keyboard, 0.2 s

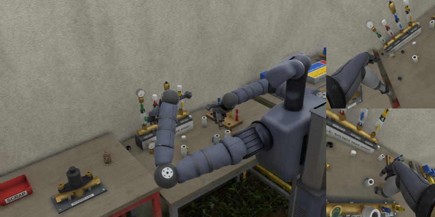R 203 1034 1570, -1 100 0, -26 0 96, 23, tips 15 21 124, 15 73 125, 6 44 74, -10 40 66, -22 39 60. L -69 888 1360, 0 100 0, 53 0 -85, 96, tips 15 12 123, 21 -106 124, 4 -106 125, -13 -107 122, -28 -104 102. Base. Camera 1173, -4 50 86, 100 8 0

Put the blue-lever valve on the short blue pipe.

R> a1 f24 w2 e6 x1
